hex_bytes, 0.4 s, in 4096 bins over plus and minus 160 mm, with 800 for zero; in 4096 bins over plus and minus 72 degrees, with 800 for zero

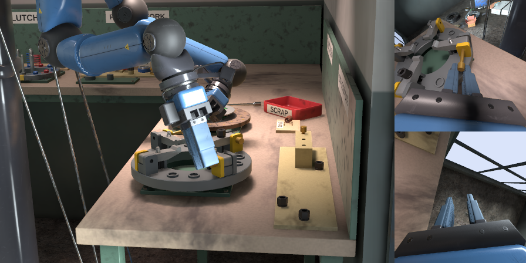R 6 353 1044, 30 91 -30, 31 -39 -87, 30. L -31 434 1514, -53 52 -67, -54 41 74, 14. Base. Camera 511, -1 28 96, 100 2 0

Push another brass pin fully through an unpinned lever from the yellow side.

800800800800800800ADE84D808871800800800FFF800800800
